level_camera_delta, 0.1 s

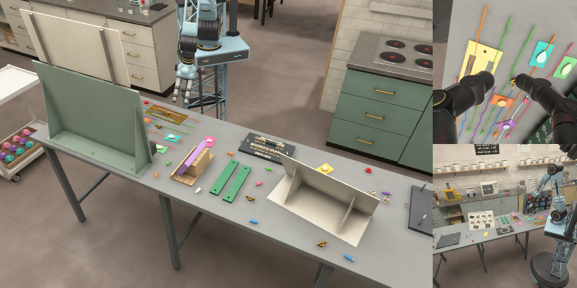R -177 964 1511, -13 99 -5, -15 -7 -99, 26, tips 0 -26 176, 30 124 157, 0 24 178, -30 125 157. Base. Camera 1192, -1 66 75, 100 1 0

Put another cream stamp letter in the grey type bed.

R464500520500497499499t500500500i500499501m500500500r500500500 B500500500
